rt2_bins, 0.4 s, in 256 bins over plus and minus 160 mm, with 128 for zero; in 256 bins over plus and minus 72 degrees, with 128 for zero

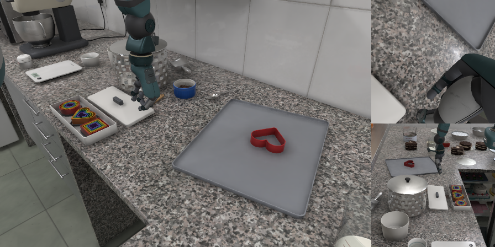R 437 160 103, -29 54 -79, 18 -78 -60, 11, tips 15 27 124, 15 63 126, 6 44 74. Base. Camera 190 -519 498, 43 71 -56, 84 -53 -3

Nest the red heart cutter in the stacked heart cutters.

0 176 71 132 128 106 165 237 129 128 127 128 125 127 128 128 127 128 128 128
